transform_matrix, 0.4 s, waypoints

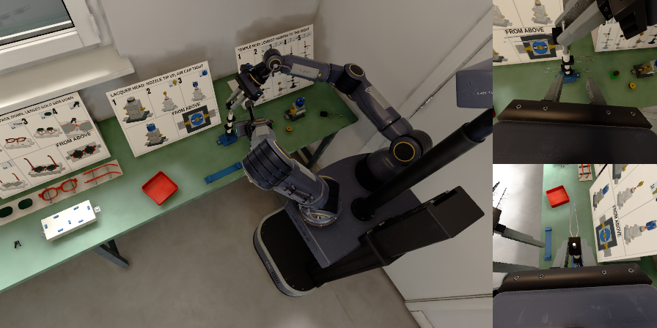R 554 242 993, -1 70 -72, 100 1 0, 21. L 469 236 965, 66 -14 -74, -21 -98 0, 42. Base. Camera -64 653 1949, 34 -31 -89, -49 -86 11
right matrix: -0.012 1.000 -0.008 0.554 0.717 0.014 0.697 0.242 0.697 0.002 -0.717 0.993; gripper: 0.021
left matrix: 0.724 -0.206 0.658 0.469 -0.152 -0.979 -0.139 0.236 0.673 0.001 -0.740 0.965; gripper: 0.042
base: 0.000 0.000 0.000

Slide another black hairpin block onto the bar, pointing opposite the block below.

right matrix: -0.017 1.000 -0.016 0.553 0.717 0.024 0.696 0.241 0.696 0.000 -0.718 0.949; gripper: 0.040
left matrix: 0.722 -0.206 0.660 0.468 -0.148 -0.979 -0.144 0.235 0.676 0.006 -0.737 0.965
